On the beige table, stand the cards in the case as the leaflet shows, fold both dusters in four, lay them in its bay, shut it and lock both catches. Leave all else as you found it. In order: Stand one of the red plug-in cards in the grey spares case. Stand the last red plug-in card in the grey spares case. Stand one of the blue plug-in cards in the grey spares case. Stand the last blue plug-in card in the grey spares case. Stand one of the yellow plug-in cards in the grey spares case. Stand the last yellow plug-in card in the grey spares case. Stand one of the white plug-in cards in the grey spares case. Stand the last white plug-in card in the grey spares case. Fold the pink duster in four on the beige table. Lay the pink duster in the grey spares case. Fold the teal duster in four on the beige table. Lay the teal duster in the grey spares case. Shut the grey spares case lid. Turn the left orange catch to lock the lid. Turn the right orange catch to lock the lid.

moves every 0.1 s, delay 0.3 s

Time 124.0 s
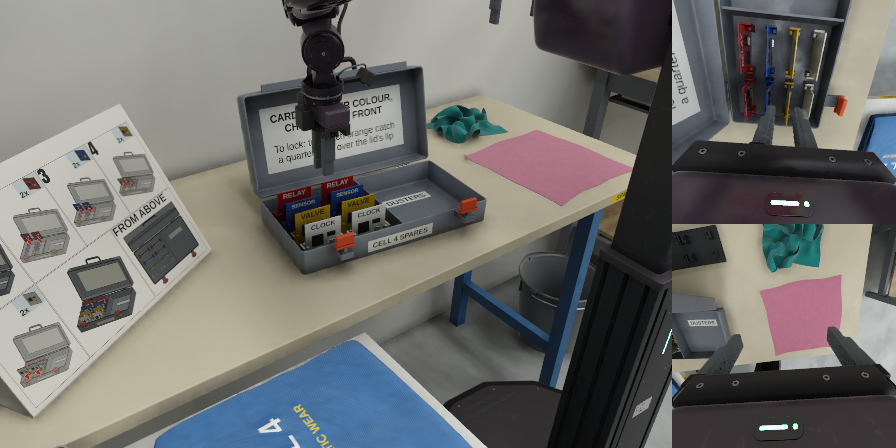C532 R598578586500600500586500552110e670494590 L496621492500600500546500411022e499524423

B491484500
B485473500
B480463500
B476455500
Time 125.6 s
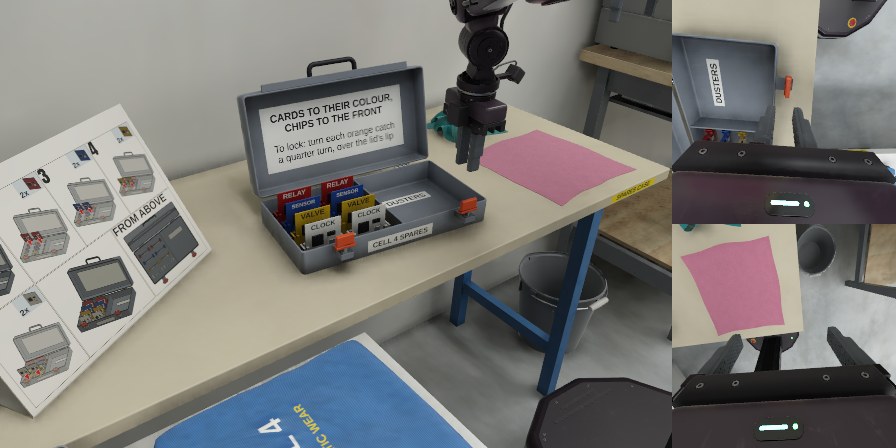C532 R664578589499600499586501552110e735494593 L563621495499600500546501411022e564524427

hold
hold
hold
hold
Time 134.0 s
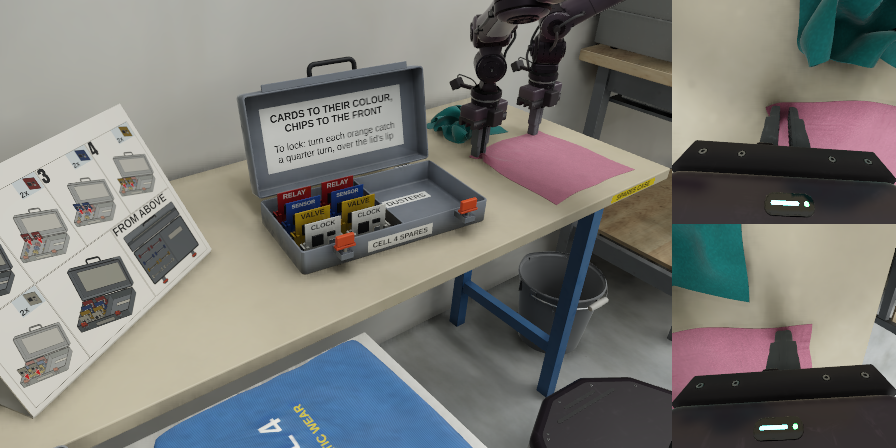C532 R628656613500600500581500558006e684544585 L587656583500600500581500558009e581550518

R500499498500500500540 L501497499
R500498498500500500528 L501497499
hold
R502499498
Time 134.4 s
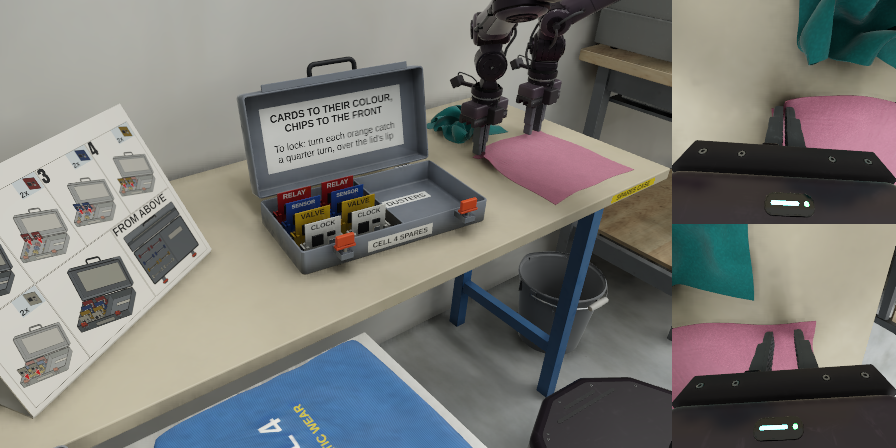C532 R627655613500600500581500558040e683543584 L587655583500600500581500558003e580550518

hold
hold
hold
R502502498
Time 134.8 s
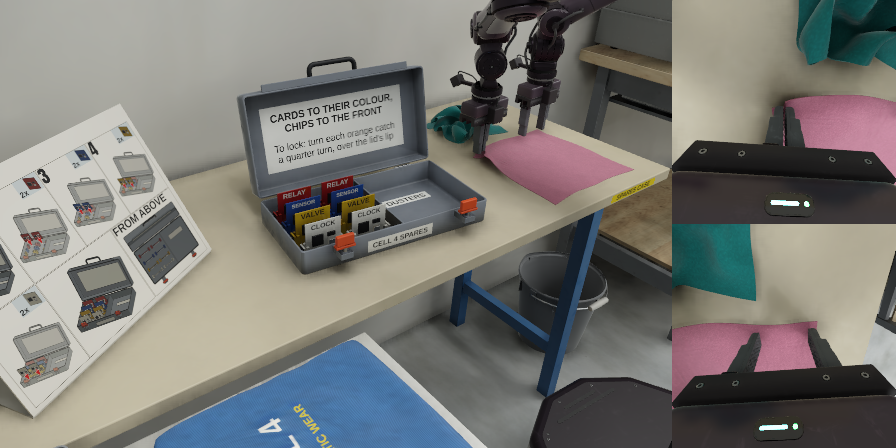C532 R627655612500600500581500558060e683543584 L587655583500600500581500558002e580549517

R502505498
R502505499
R502503499
R502502498
hold
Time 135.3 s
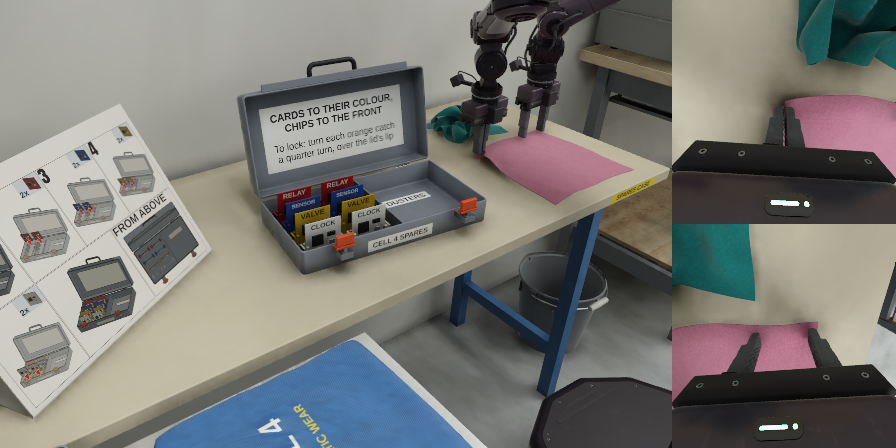C532 R627657612500600500581500558060e682545583 L587655583500600500581500558002e580549517

hold
R502501499500500500495
hold
hold
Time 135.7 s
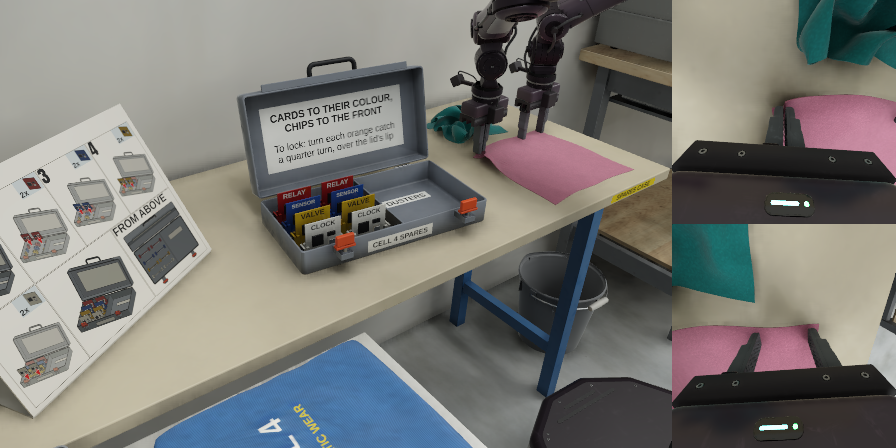C532 R627657612500600500581500558060e682545583 L587655583500600500581500558002e580550518

hold
R503501498
hold
R503501498500500500496
hold
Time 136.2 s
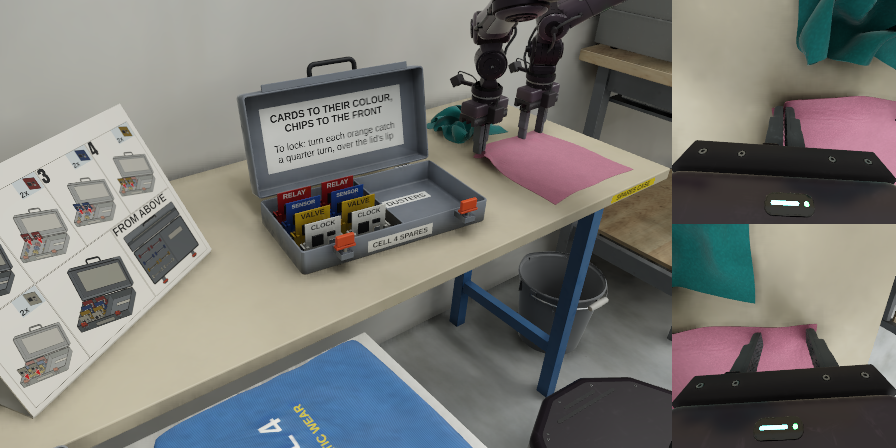C532 R627657613500600500581500558056e682545582 L587655583500600500581500558002e580550518

R503501498500500499495
R502501498
R502501497500500500496
R502501497
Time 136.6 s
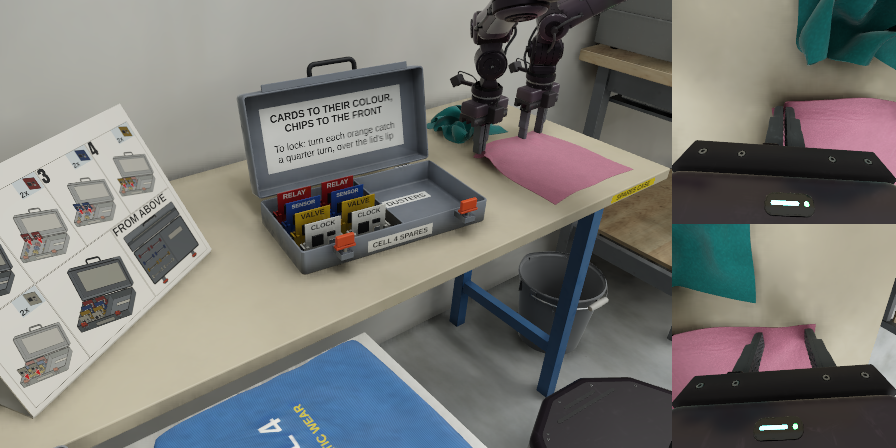C532 R626657612500600500581500559047e682545582 L587655583500600500581500558002e580550518

R503501498500500500496
R502501497
R502501497500501499495
hold
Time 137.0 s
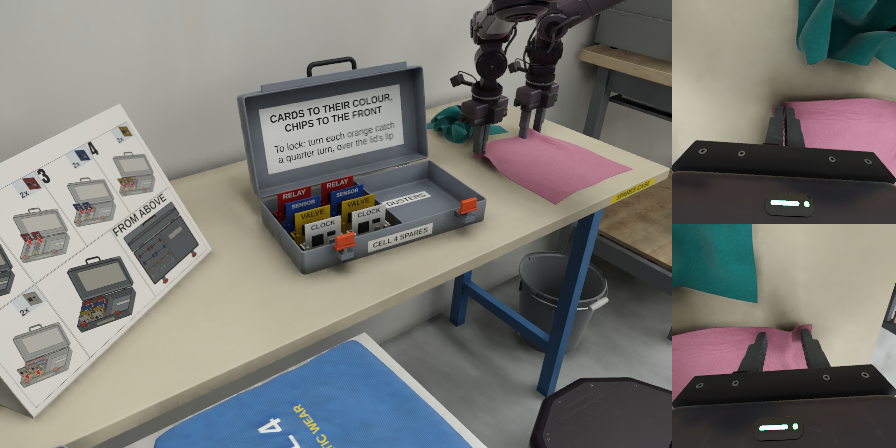C532 R626657612500600500581500559040e682545582 L587655583500600500581499558002e580550518

R502501498500500500495
R502501498
R503501498500500500496
hold
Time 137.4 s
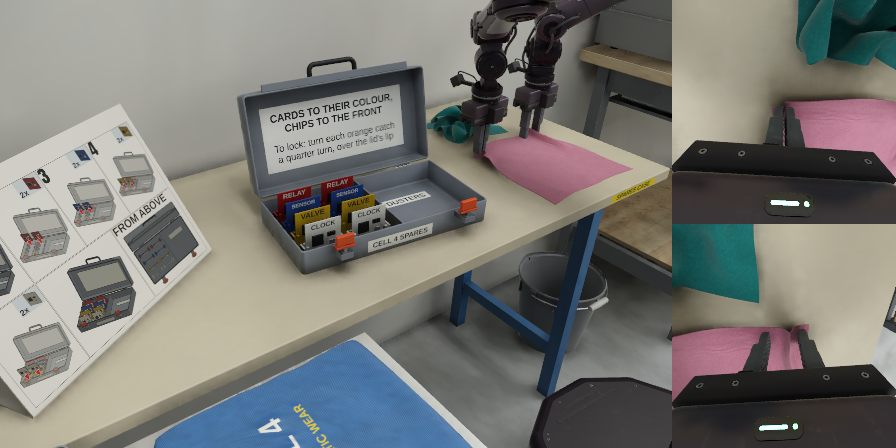C532 R625657612500600500581500558030e681546582 L587655583500600500581499558002e580550518

R502501498500500499495
R502501497
R502501497500500500496
R502501497
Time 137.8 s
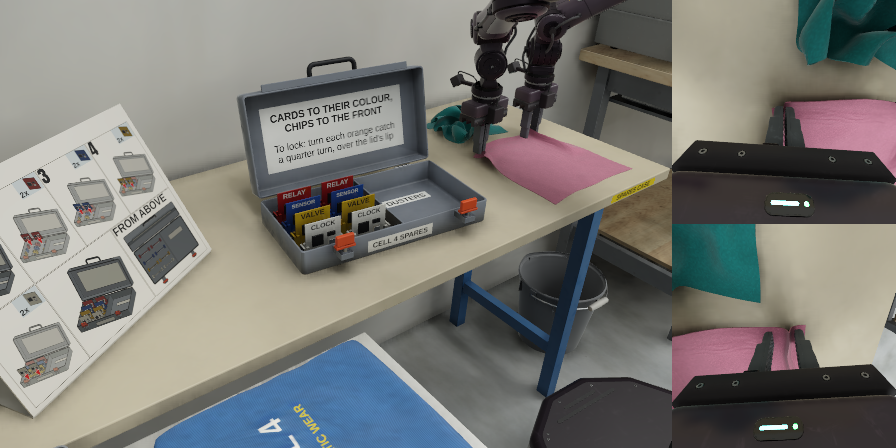C532 R625657612500600500581500558022e680546581 L587655583500600500581500558002e580550518

R502501498500500500496
hold
R502501498501500500493
R502501498501500500493
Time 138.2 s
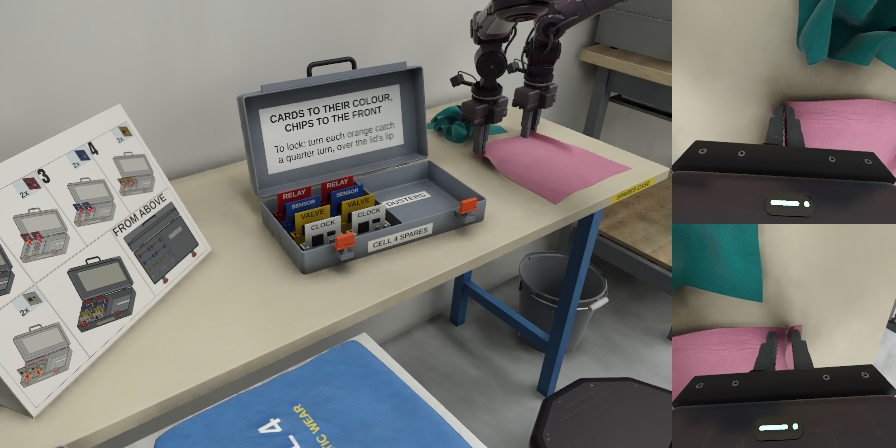C532 R625657611500600499581500558014e680546581 L587655583500600500581500558002e580550518

R502501498
R502501497
R502501497500500500495
hold
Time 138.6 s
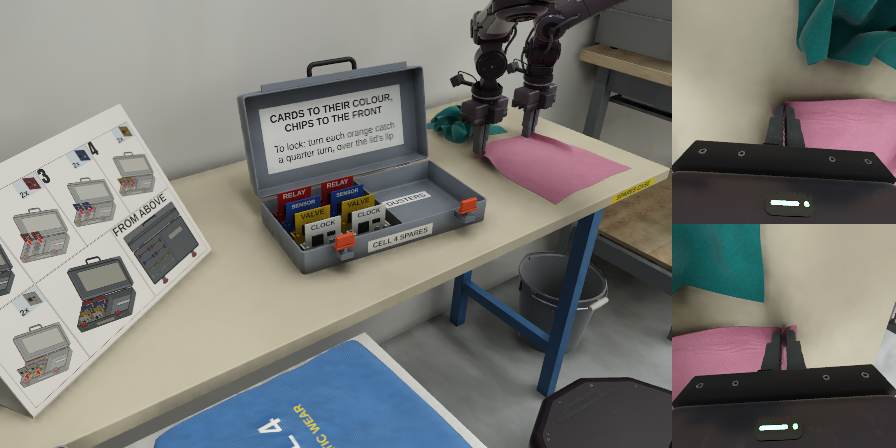C532 R624657611500600500581500558006e680546581 L587655583500600500581500558002e580550518

hold
hold
R503498497 L502496498
R503494496 L503492496501499501500
R504489496501499501500 L504487493502499502500
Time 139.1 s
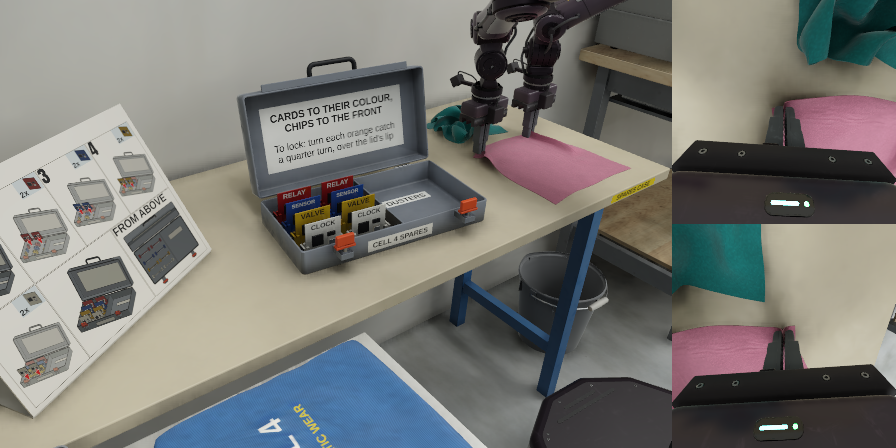C532 R624657611500600500581500558003e680546581 L587655582500600500581500558002e580550518

R505485494 L506484490503499502500
R507482493502500501500 L508482489504499503500
R508481490503500502500 L508482488505500503500
R509481489504500503500 L508482487505500503500
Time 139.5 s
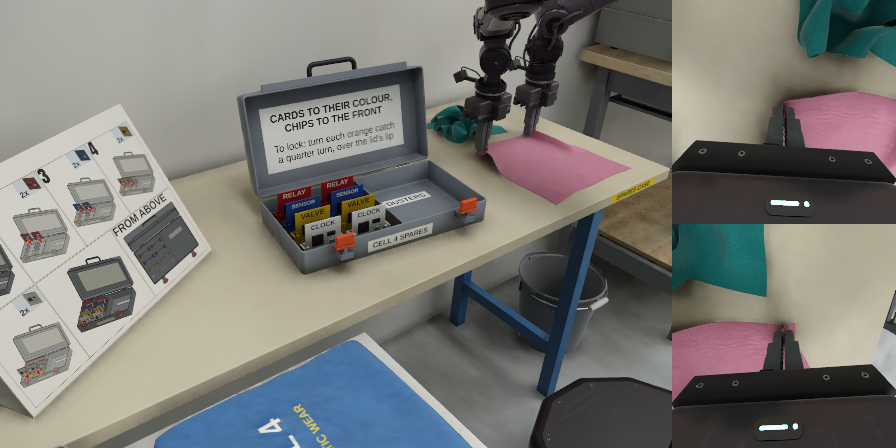C532 R625653609499600501581500559003e685542586 L589650580498600503581500559002e575548513

R509481488505500504500 L508482487504500504500e489491489
R510481486505500504500 L509483486504500504500e490491490
R510481486505500504500 L510484485505500504500
R511482485506500504500 L511486484506500504500
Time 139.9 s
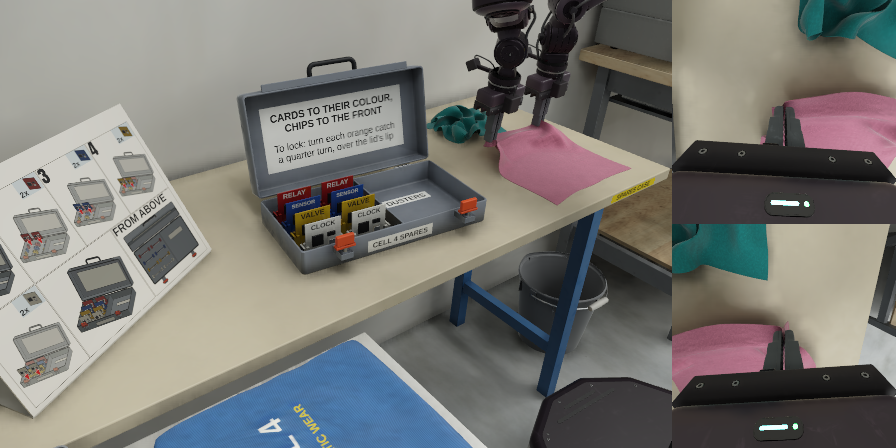C532 R628645605494600508581500559003e695535593 L592642575493599510580500559002e568544506

R511484483506500504500 L511487484506500505500
R512486483506499504500 L511488482506500505500
R513488482507499505500 L511489482507500505500
R513490481507500505500 L511492483507500505500
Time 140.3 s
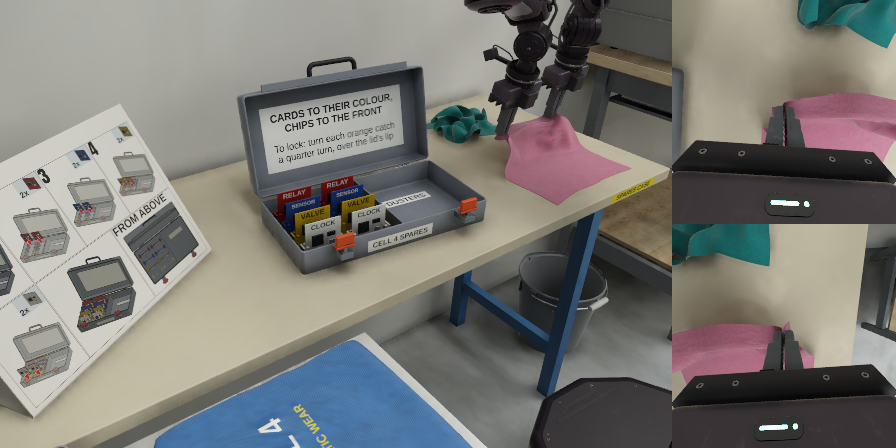C532 R633637598488598516581500559003e704530597 L596636568486597519580500559002e564542500

R513491481507500505500e515506502 L512495483507500505500
R512494482507500505500e514510501 L512499482506500505500
R513499482507500505500e513512501 L511502482506500505500
R513504482507500505500e513518499 L511506483507500505500
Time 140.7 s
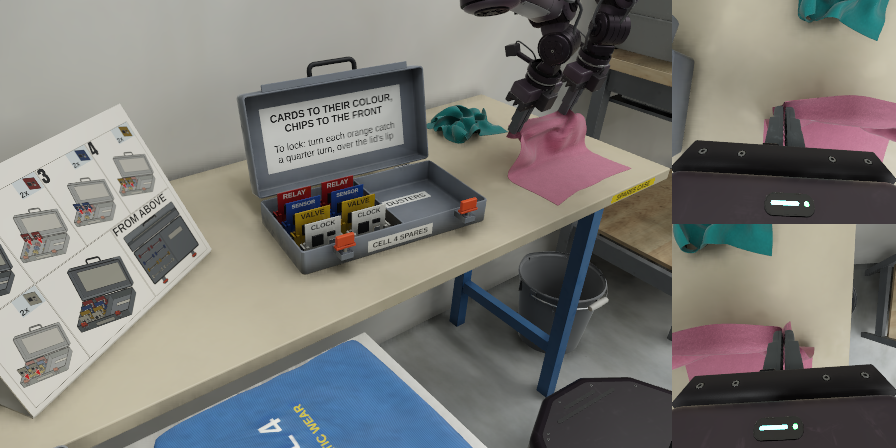C532 R638633590480594526580500560003e712530598 L601633561479593529580500559002e561543495

R512507482507500505500e513523497 L511509483507500505500e502517489
R512509482507500505500e513524496 L511510483506500505500e502521485
R512511482507500505500e513523495 L511511483506500505500e502517486
R512512483507500505500e512519495 L510511485506500504500e500508491
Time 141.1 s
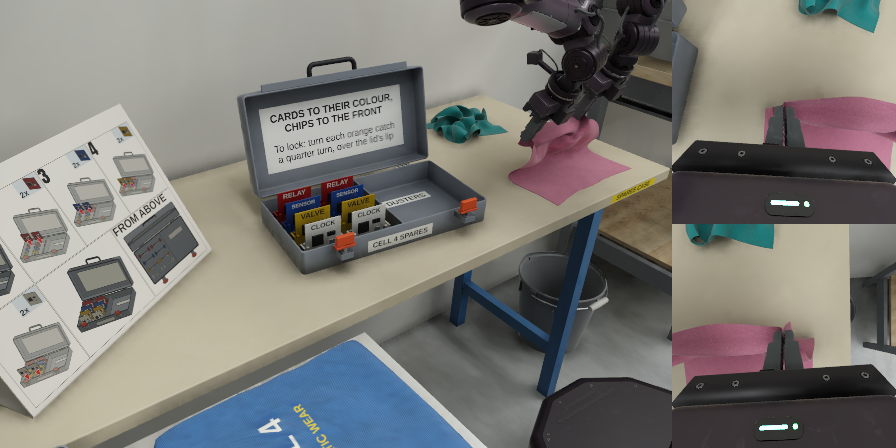C532 R644634583473589536580500560003e718538598 L606635553472588538580500560002e562547492

R511513484506500505500e509514496 L509511486505500503500e499500498
R510512487504500503500e506509497 L507510488503501503500e499497503
R508510490502500502500e504506498 L506509491502501502500e501497505
R507510491502500501500e501504500 L506510492
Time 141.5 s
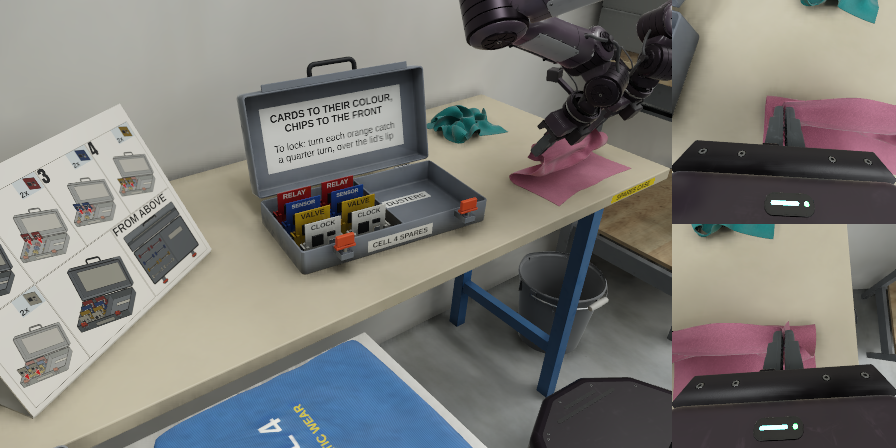C532 R648639575467583545581500559003e723546596 L610640546466582545580500560002e562552488

R506510491 L505510492501500500500
R506510491501500501500 L505510492501500501500e502499510
R506511492501500501500 L505510492501500501500
R505510492 L505510491501500501500
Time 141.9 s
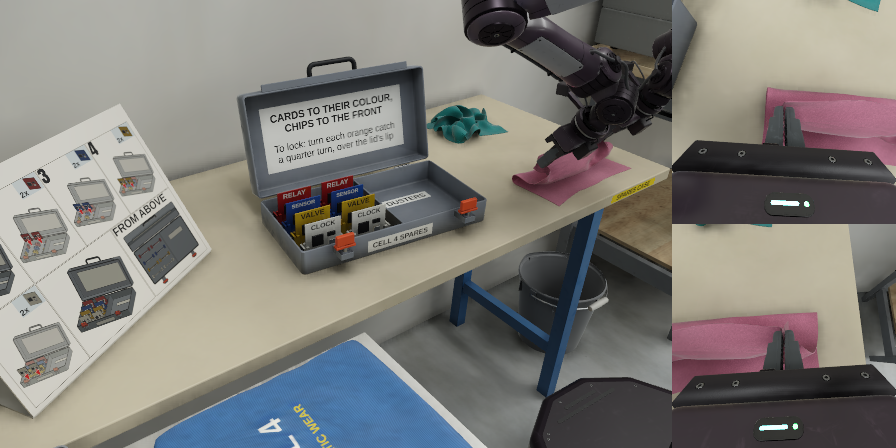C532 R651644571465581547581500559003e723549595 L613645543465581548581500559002e563551492

R505509492501500501500 L504509493501500501500
R506509492502500501500 L505508493501500501500
R506509493 L505508492
R506508492 L505508492
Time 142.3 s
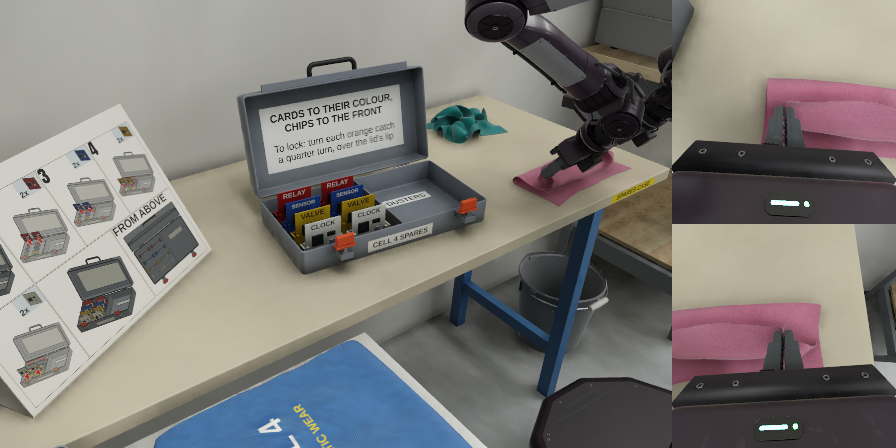C532 R654649568464580548581500559003e717548595 L614649540464579549581500559002e566551497

R506506492 L505506492
R504504495 L503503494
R502501498
hold
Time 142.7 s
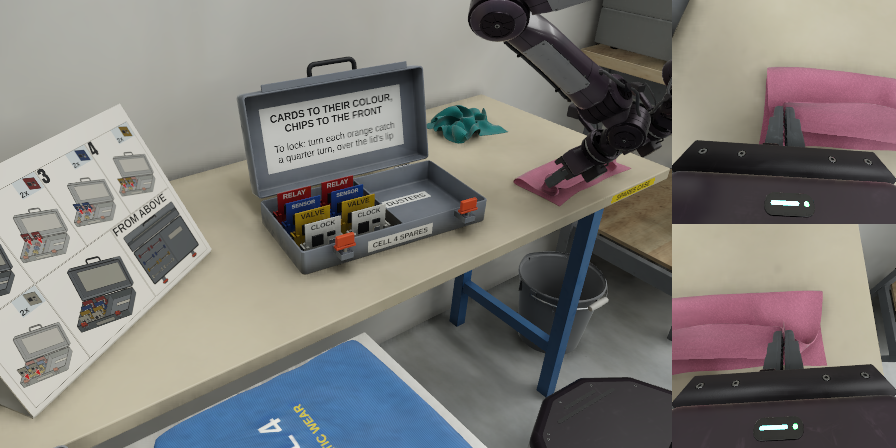C532 R656653565464579549581500559003e712550594 L616653537464579549581500559002e568552501

hold
hold
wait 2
Le498502494
Le496503490
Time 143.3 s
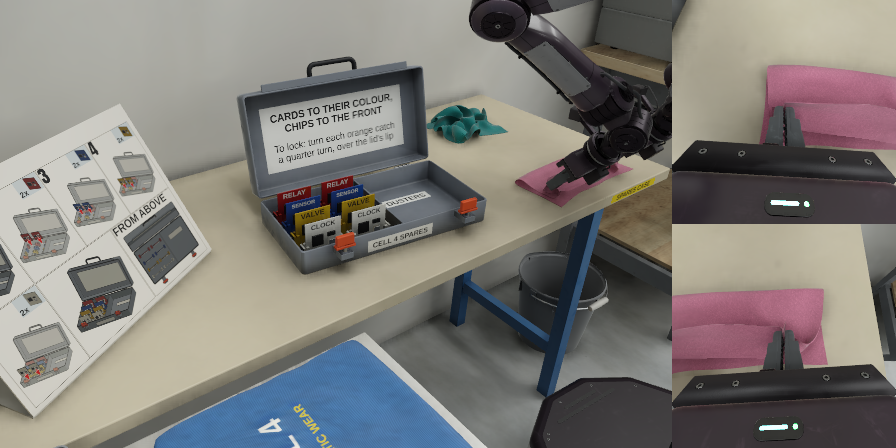C532 R656653564464579549581500559003e712550593 L617653536464579549581500559002e568552501

Le497504490
Le497505489
Le498507489
Le499508490
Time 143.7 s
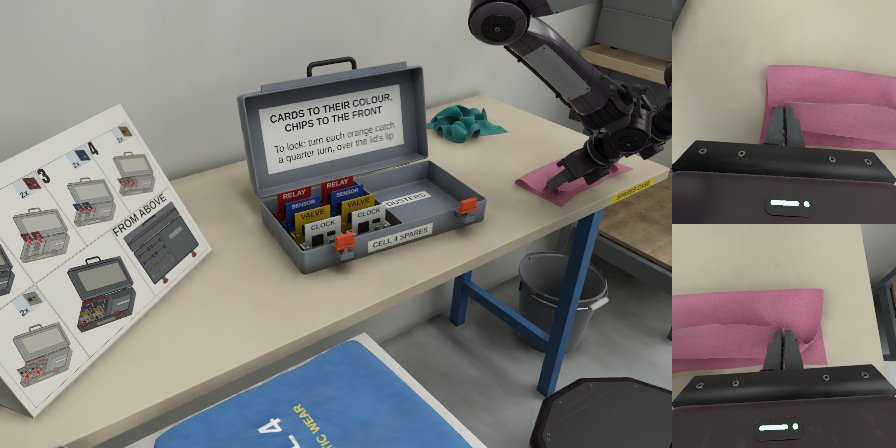C532 R656653564464579549581500559003e712550593 L617653536464579549580500559002e567553498

Le500509490
Le501509490
Le502511489
R500497501 L499497500e500509486
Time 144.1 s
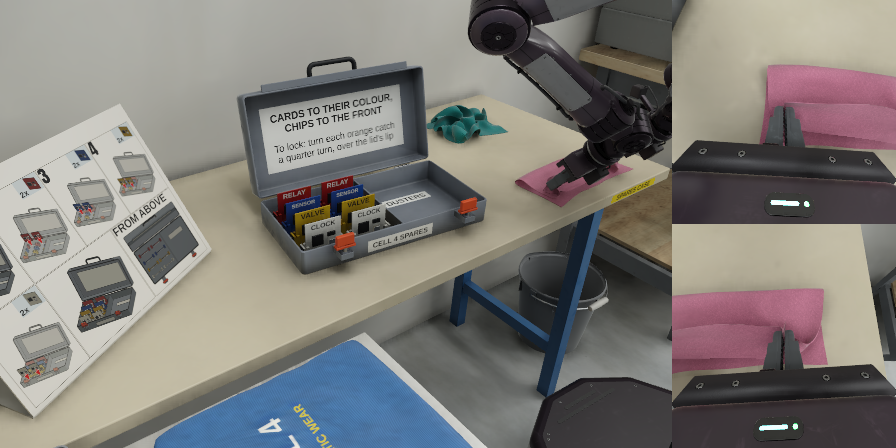C532 R656653564464579549581500559003e712550594 L617653536464579549581500559002e567557493

R499492504499500499500 L498492503499500500500e496507477
R496485506498500498500 L496485505498500499500e491502469
R494479508497500498500 L494478509497500498500e490502458
R493477510497500498500 L493476509497500497500e494506451
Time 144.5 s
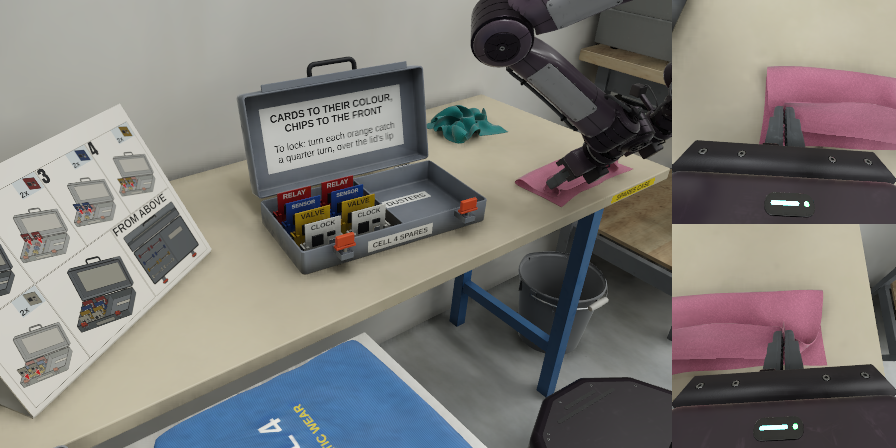C532 R655651565464580549581500559003e714549594 L616652537464580549581500559002e566560488

R492477509497500498500 L493477509498500498500e500509452
R493479509498500498500 L493479509498500498500e507513458
R494480509498500498500 L494479509498500498500e513517461
R494481508498500498500e508511494 L494480509498500498500e521523464
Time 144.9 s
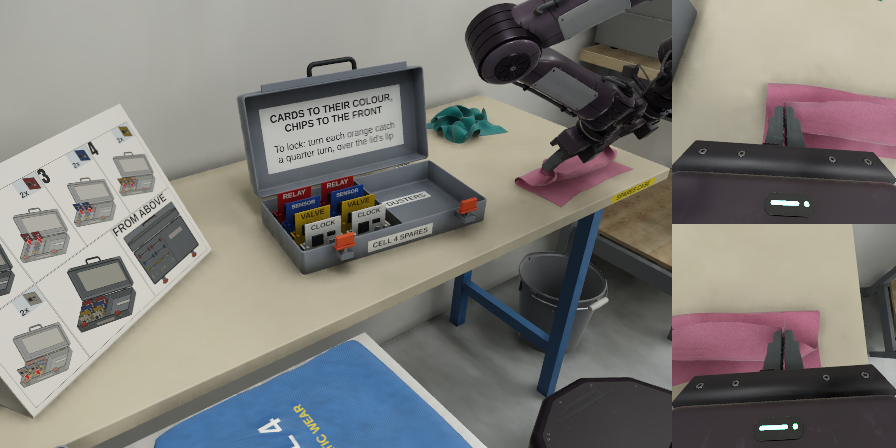C532 R652642569467583545580500559003e729552593 L613642541467583545581500559002e564562469

R494482508498500498500e500510495 L493481509498500499500
R494482508498500498500e496508496 L493480509498500499500
R494482508497500498500e493505498 L493480509498499499500
R494480509497500498500e488500501 L492479509498499498500
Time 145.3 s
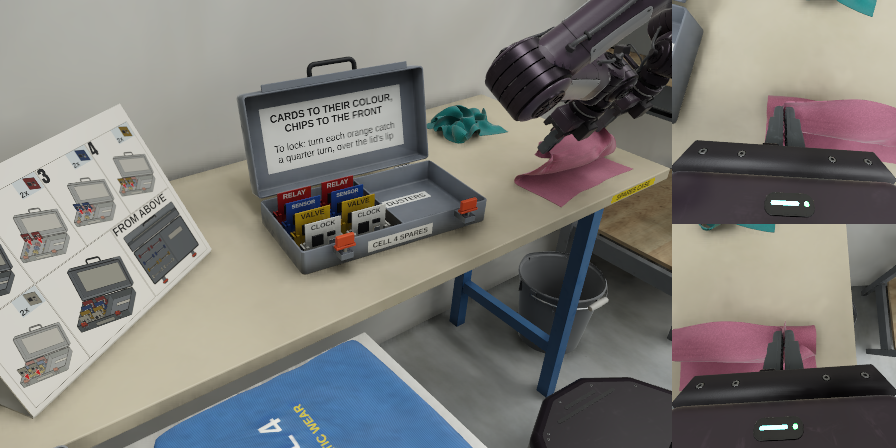C532 R649633573469586541580500560003e733557590 L611634545470586542581500559002e572571452

R493477511498500498500e485496503 L491477511498499499500
R492476513499500498500e484488507 L490477511498499499500e550527503
R492477513499500498500e484480510 L489476513e542521511
R491477513e486477511 L489477512499500500500e534517517
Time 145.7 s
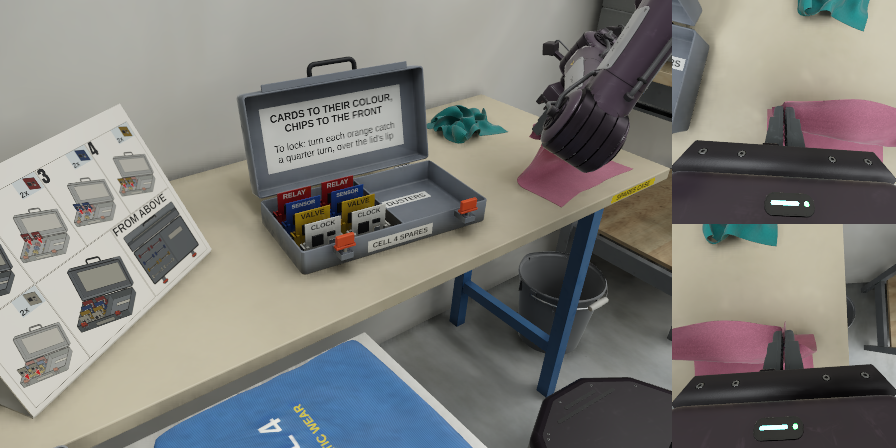C532 R646624578471588538580501560003e730558591 L607625550473588538581499559002e594586444

R491477512500500499500e488475511 L490476512499500500500
R491478512499500499500e489473510 L491477512499499500500
R492478512e491473508 L490477512
R491477513499500499500e492474507 L490477512499500500500
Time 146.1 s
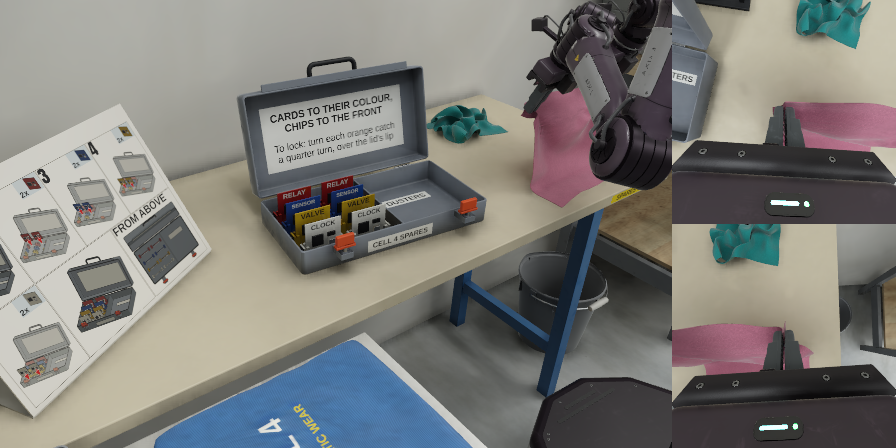C532 R642614584473589536580500560003e723548595 L603615555474589537581499559002e612594450

R491477513e492475505 L491477512
R492478512500500499500e493477504 L491478511499500500500
R492477512499500499500e493479502 L491477511499500500500
R493478510e495479502 L492478510499500500500
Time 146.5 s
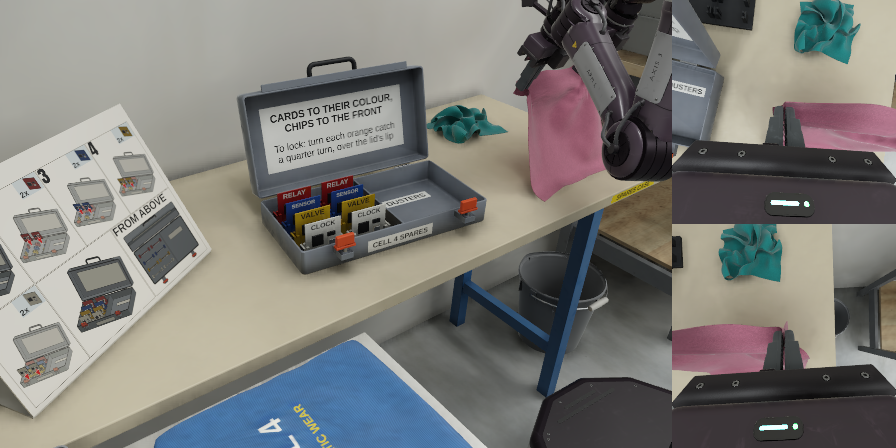C532 R637604590474590535580500560003e720536598 L598605561474590536581500559002e620597463

R494480508500500499500e494475502 L493480507
R496483505e495477502 L495483505
R497484503e497478500 L497484503e498499510
R498485502e498478500 L498485502e501498517
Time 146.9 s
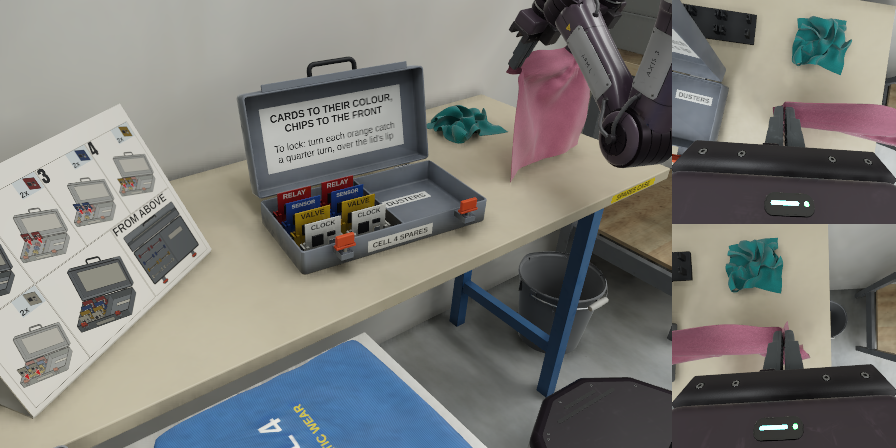C532 R634595595475591534580500559003e718526599 L595595566475590534581500559002e622596475

R499485502e499478499 L498485501e502498518
R500487502e499481498 L498487501e500497515
R500489502e499486498 L499490501e498497511
R500494500e499492499 L499494500e498498507
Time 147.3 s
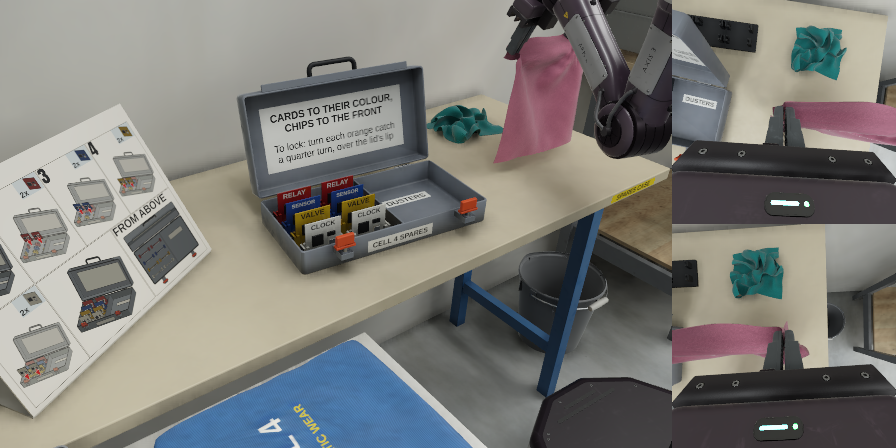C532 R632589596475591534580500559003e717516599 L593589568475590534581500559002e623596481

L500497499500500500500e498499504
L500499498
R501499499
hold
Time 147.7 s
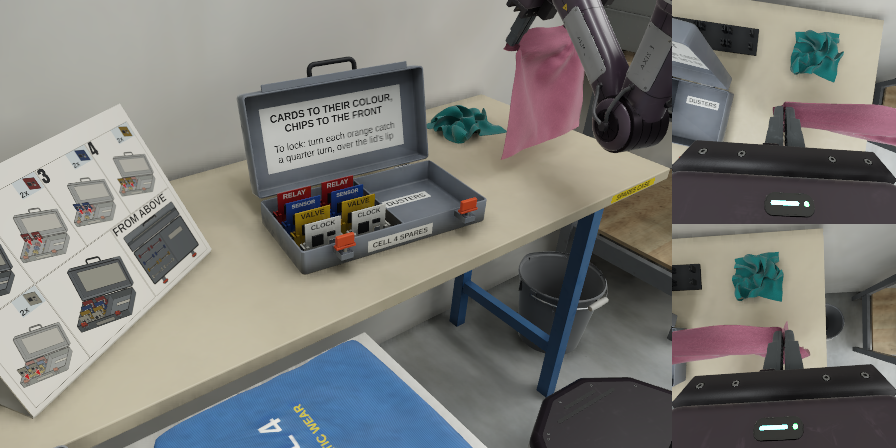C532 R632586597475591534580500559003e717512599 L593586569475591534581500559002e623595484

hold
hold
hold
hold
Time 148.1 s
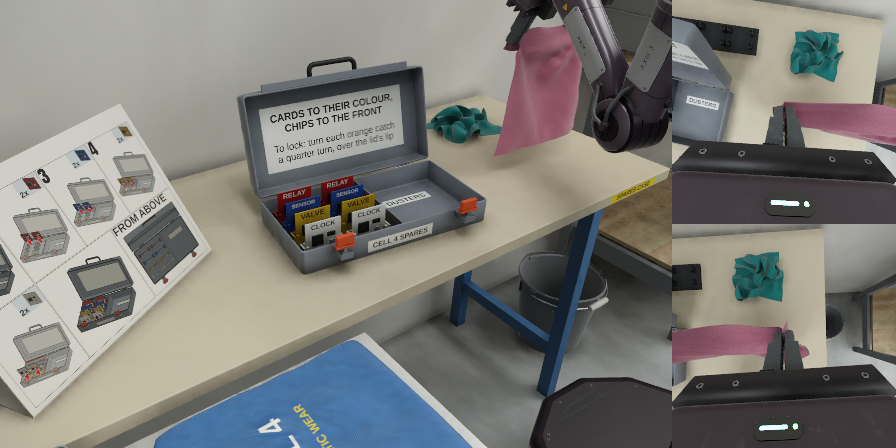C532 R632586597475591534580500560003e717512599 L593586568475590534581500559002e623595484

hold
hold
R501500499
hold
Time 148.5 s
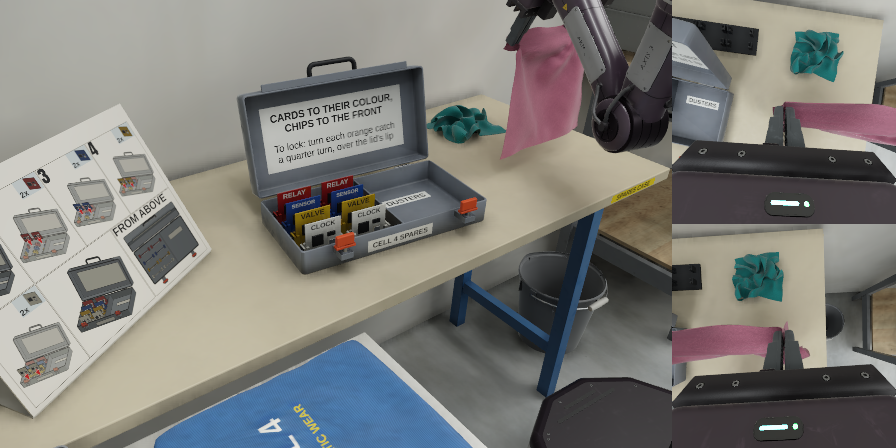C532 R632586597475591534580500560003e717512599 L593586568475591534581500559002e623595484

hold
hold
hold
hold
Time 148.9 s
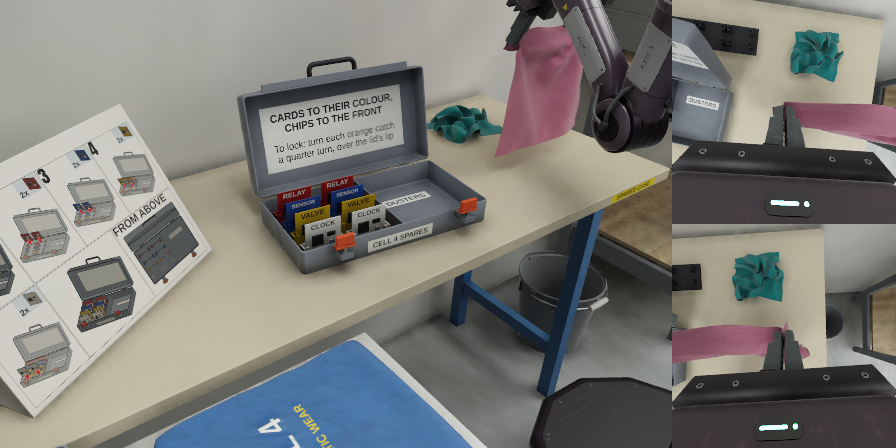C532 R632586597475591534580500560003e717512599 L593586568475591534581500559002e623595484

hold
hold
R501503499 L500504498
R501508499e500498500 L500508498
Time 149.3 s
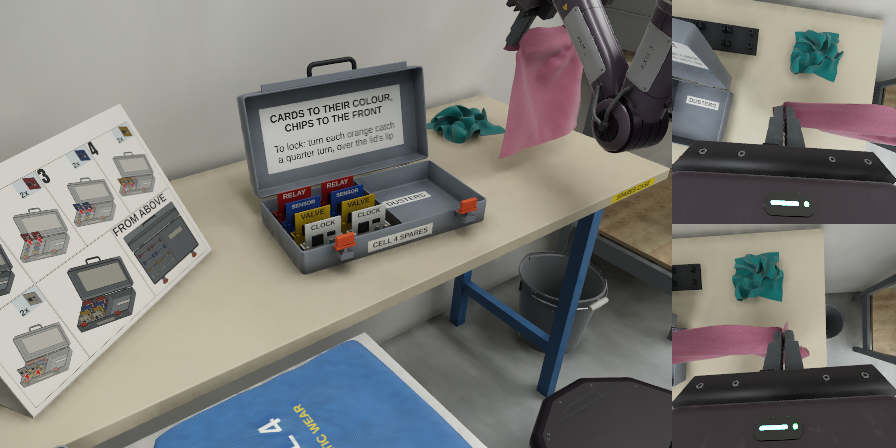C532 R632586597475591534580500560003e717512599 L593586568475591534581500559002e623595484

R501513498e497494499 L500512498
R502516498e498500500 L501516498
R503516496e499507501 L502517496
R505516494e499509501 L504517494499500500500
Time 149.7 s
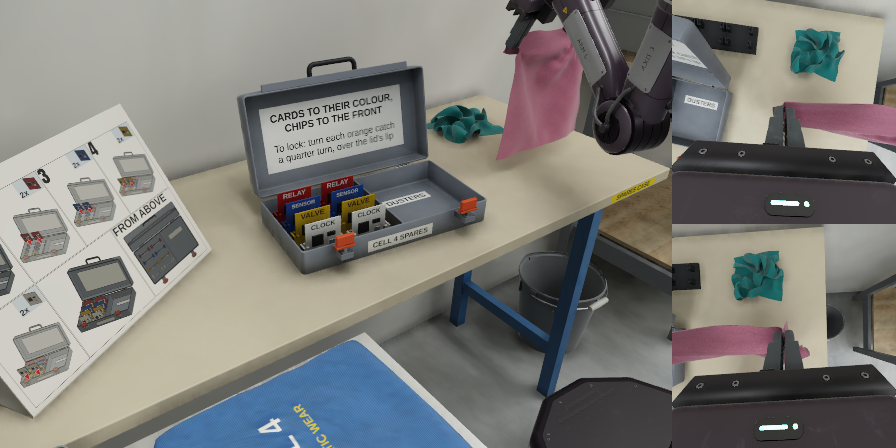C532 R632589597475591534580500559003e716511598 L593589568475591534581500559002e623595481

R507515491499500499500e500508501 L506515490
R509514488e501508501 L508514487498500499500
R510513487499500499500e501508501 L510513486
R511514486498500498500e499508501 L510514486498500499500
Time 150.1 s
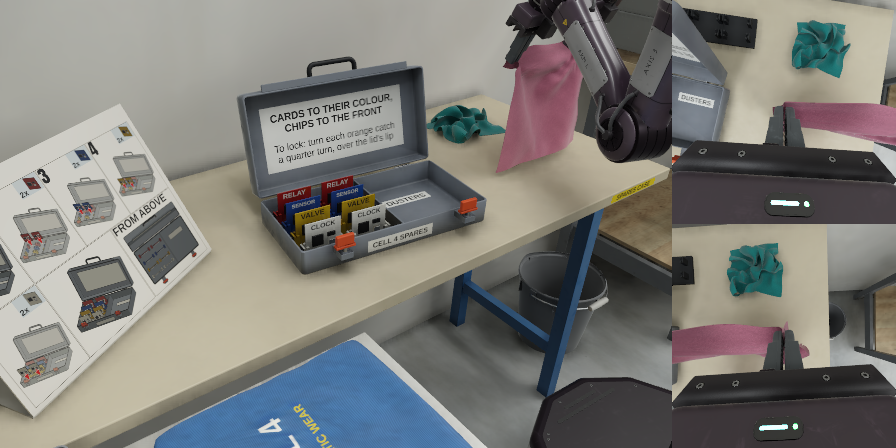C532 R634596594475591533580500560003e716514599 L595597566475591534581500559002e622596474

R511515486498500498500e499506500 L510515486498500498500e505502487
R511516486497500497500 L510516485497500498500
R511516486497500497500 L510516485496500498500
R511515486497500497500 L510516485496500498500
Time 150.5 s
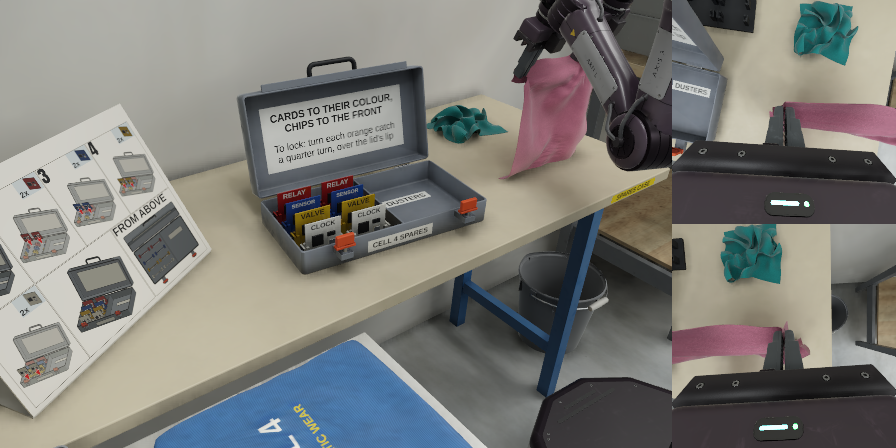C532 R638603589477592531580500559003e716516599 L599603561478592531581500559002e624597467

R511516486497500497500 L510516485497500498500
R511516485497500497500 L510516485497500498500
R511516485497500498500 L510516485497500498500
R511516486497500498500 L510516485496500498500
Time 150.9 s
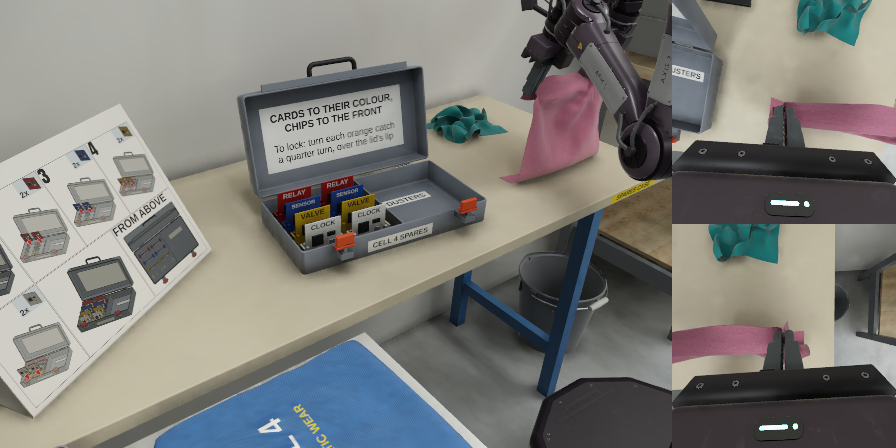C532 R642610583481595526580500559003e716520599 L603610555481594526581500559002e626597460

R511516486497500497500 L510516486496500498500
R511516486497500497500 L510517486497500498500
R510516486497500497500 L510517485497500498500
R511516486497500497500 L510516485497500498500
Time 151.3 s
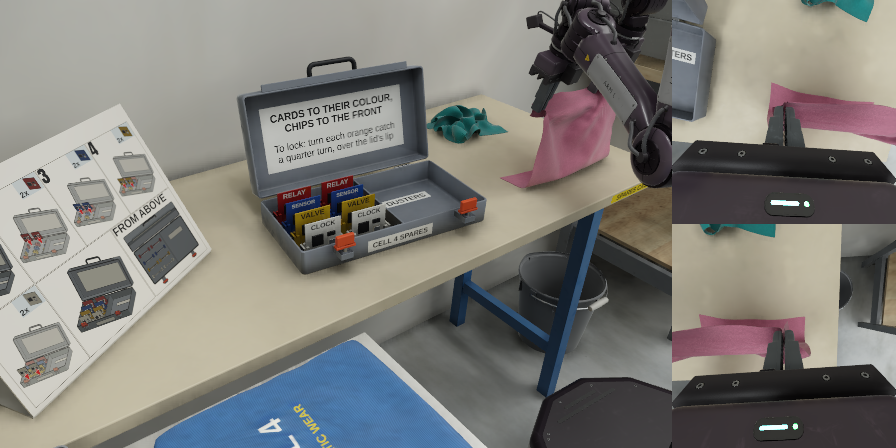C532 R647617577484596521580500559003e716525599 L608617549484596522581500559002e628596454

R511515486497500498500 L510516485496500497500
R511515486497500498500 L510516486496500497500
R509512489498500498500 L508513489
R506508492 L505509491498500499500
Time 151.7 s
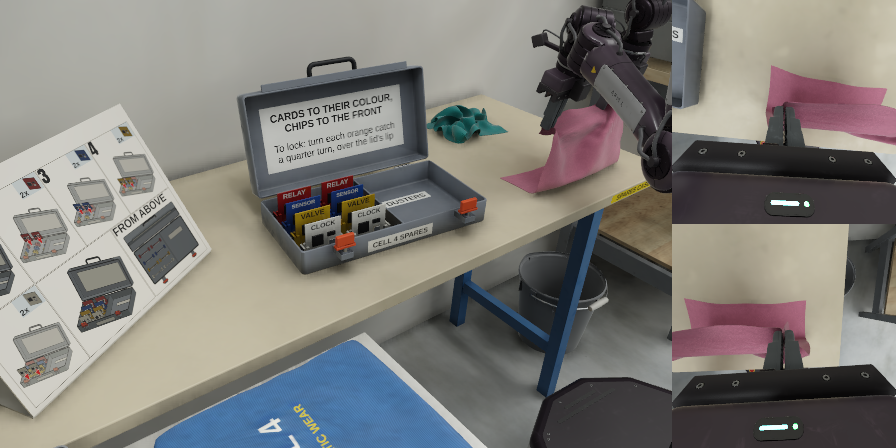C532 R651625571488598516581500559003e715530599 L612625543488598517581500559002e630595448

R503504496499500499500 L502504494
hold
hold
hold
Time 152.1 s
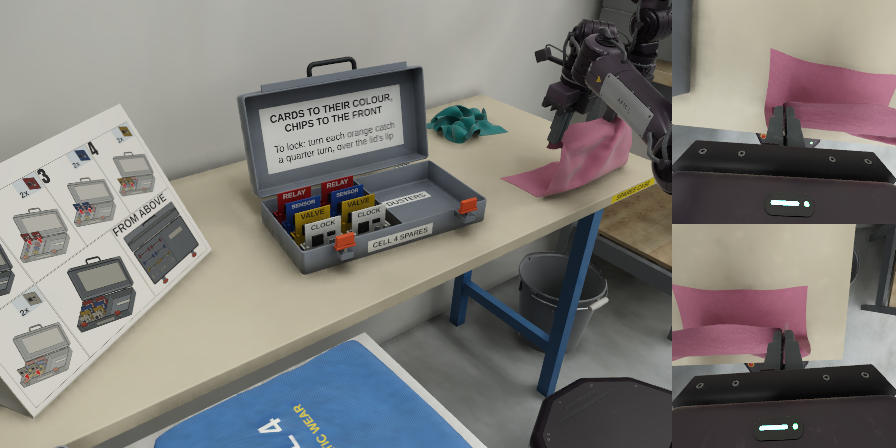C532 R654629567489598514581500559003e715532599 L615629539490599514581500559002e631594444

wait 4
R502502498 L501502498
R503505497500500499500 L502505497499500500500
R503508496500500498500 L502509495499500499500
R503510496499500498500 L502511494499500498500
